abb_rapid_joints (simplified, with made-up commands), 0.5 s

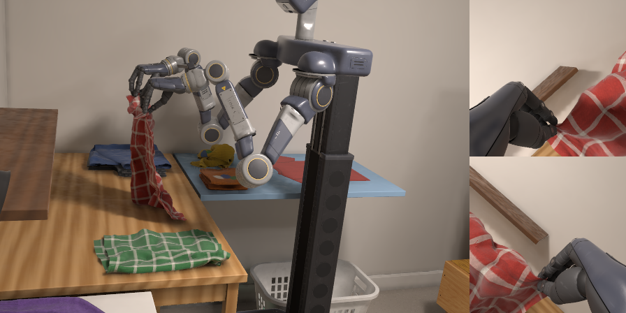R joints 18 42 -17 115 24 -86 1, 556 -155 1187, 47 14 -87, 83 25 49, 0, tips 16 37 125, 22 50 126, 4 50 125, -13 47 122, -28 49 110. L joints 22 47 -36 115 20 -84 18, 555 100 1187, 47 -13 -87, -84 24 -49, 0, tips 13 -37 125, 21 -49 125, 2 -46 125, -12 -47 122, -27 -49 109. Torso joints 653. Base. Camera 766 1638 1493, -30 -92 -27, -96 28 9
T_ROB_R: MoveAbsJ [17.8,41.5,-17.1,115.3,23.9,-86.5,0.8], v10, fine, tool0;
T_ROB_R: g_MoveTo 0.0;
T_ROB_R: Set_thumb [15.7,37.5,125.0];
T_ROB_R: Set_index [21.6,49.9,125.5];
T_ROB_R: Set_middle [3.8,50.0,125.0];
T_ROB_R: Set_ring [-12.6,46.7,121.8];
T_ROB_R: Set_little [-28.1,49.5,109.6];
T_ROB_L: MoveAbsJ [21.8,47.1,-36.1,115.2,19.5,-83.8,17.9], v10, fine, tool0;
T_ROB_L: g_MoveTo 0.0;
T_ROB_L: Set_thumb [13.4,-37.5,124.7];
T_ROB_L: Set_index [20.9,-48.8,125.2];
T_ROB_L: Set_middle [2.5,-46.3,124.6];
T_ROB_L: Set_ring [-12.2,-46.9,121.7];
T_ROB_L: Set_little [-27.2,-49.2,109.4];
Set_torso [653.1];
Set_base [0.0,0.0,0.0];

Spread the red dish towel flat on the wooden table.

T_ROB_R: MoveAbsJ [20.1,45.8,-13.5,122.3,31.2,-92.1,1.6], v150, fine, tool0;
T_ROB_R: Set_thumb [19.8,72.9,107.2];
T_ROB_R: Set_index [18.7,30.1,116.5];
T_ROB_R: Set_middle [4.7,41.3,120.4];
T_ROB_R: Set_ring [-12.6,47.4,121.8];
T_ROB_R: Set_little [-28.0,49.4,109.6];
T_ROB_L: MoveAbsJ [21.5,51.1,-32.5,122.8,23.2,-89.0,19.4], v150, fine, tool0;
T_ROB_L: g_MoveTo 0.1;
T_ROB_L: Set_thumb [19.5,-72.8,107.2];
T_ROB_L: Set_index [18.9,-29.0,115.2];
T_ROB_L: Set_middle [4.7,-38.5,120.3];
T_ROB_L: Set_ring [-12.2,-47.7,121.7];
T_ROB_L: Set_little [-27.5,-50.0,109.4];
Set_base [0.1,0.1,0.0];
